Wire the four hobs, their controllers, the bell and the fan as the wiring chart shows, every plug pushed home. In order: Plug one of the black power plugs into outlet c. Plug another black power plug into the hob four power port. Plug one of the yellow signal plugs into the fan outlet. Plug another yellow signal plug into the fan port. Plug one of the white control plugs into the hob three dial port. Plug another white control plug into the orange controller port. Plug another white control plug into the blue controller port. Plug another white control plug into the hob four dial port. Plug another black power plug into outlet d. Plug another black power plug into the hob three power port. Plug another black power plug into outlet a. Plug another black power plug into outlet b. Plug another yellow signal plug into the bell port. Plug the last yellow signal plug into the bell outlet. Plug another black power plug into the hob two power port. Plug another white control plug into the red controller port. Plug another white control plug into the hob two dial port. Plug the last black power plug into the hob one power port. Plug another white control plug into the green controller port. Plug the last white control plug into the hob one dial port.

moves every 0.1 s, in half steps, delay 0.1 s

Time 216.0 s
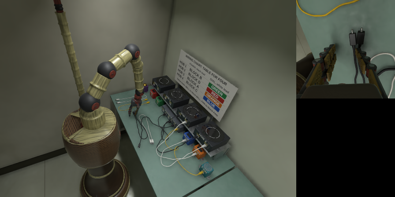C541 R475783512478597494594523525050e475613497

R513470507504500498500
R521482513505500492500
R530490522507502483500
R538488529511504479500
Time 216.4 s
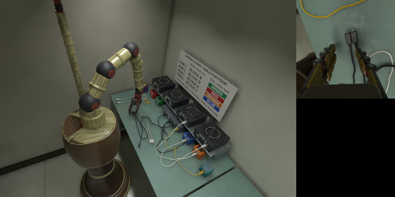C541 R478778515481598496595519525050e473609495

R536488528511504479500
R532488522509502481500
R523490518507502485500
R515492513505502490500
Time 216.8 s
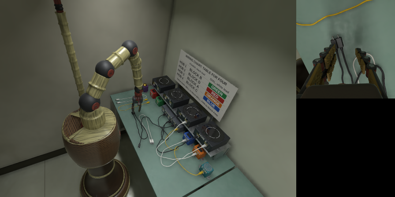C541 R486776521495600503597504524050e471606495

R506496504
hold
hold
Re513500511
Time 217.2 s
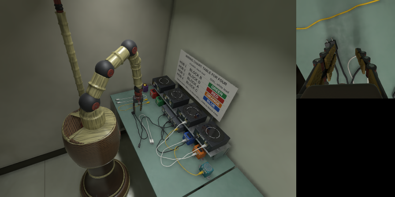C541 R488776522499600505597500523050e470606495

Re513500511
hold
R498498496
R491500485498494504500
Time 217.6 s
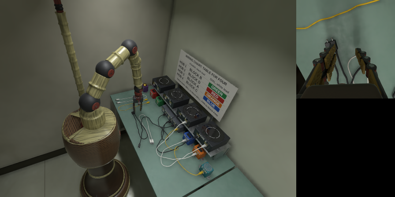C541 R488776522499600505597500523050e471606495

R482502473495490510500
R475504462493486515500
R473506458491484517500
R469508454489484517500
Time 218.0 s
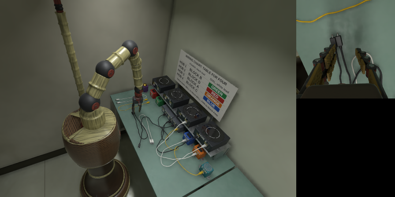C541 R484777516491600500595509531050e473607494

R469510454489484517500
R471514460491486515500
R480516469493488513500
R489518481
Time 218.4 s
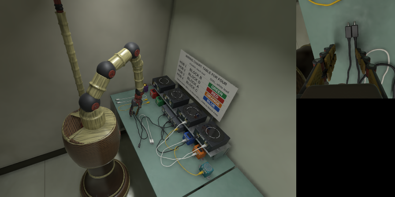C541 R478780509481598492590521539050e475610494

R497520492498498502500
R508512501
R517502507
R525502510
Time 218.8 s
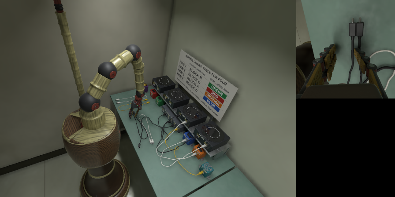C541 R478783507478597490588524541049e478614495

R531500514
R529496510
R521492509
R506476502
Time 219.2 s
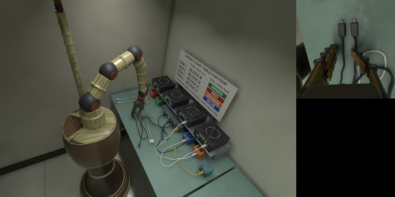C541 R485784510478597490588525541048e480616495

R496464500
R499468508504504494500
R503482518507508489500
R510488531511512485500
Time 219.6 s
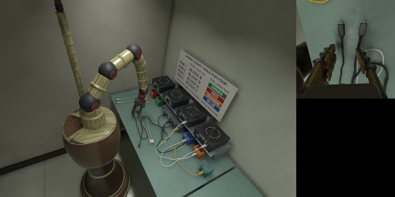C541 R485779512480598492589521540050e477610493

R513488539513514481500
R511488539513514481500
R508488533511514483500
R508490524509510487500
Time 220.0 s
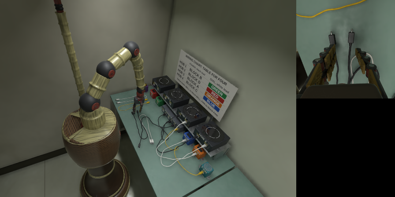C541 R488777520493600501595507532050e472607494

R505492516505506492500
R502494506504504496500
hold
hold
